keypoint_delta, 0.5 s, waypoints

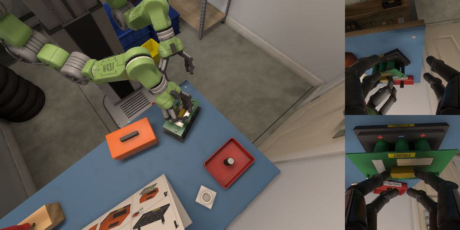R 5 575 228, 49 83 -27, 50 -1 87, 44, tips 18 -30 147, 18 30 147, -18 15 143, -18 -15 143. L -14 569 396, 25 83 -50, 89 1 46, 86, tips 18 51 147, 18 -51 147, -18 -51 147, -18 51 147. Base. Camera 675, -6 93 36, 100 7 0

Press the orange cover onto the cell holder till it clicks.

R484475487496500490506500508t500494500i500505500m500519503r500481503 L500500500504500502496500498t500500500i500499500m500500500r500500500 B500500500
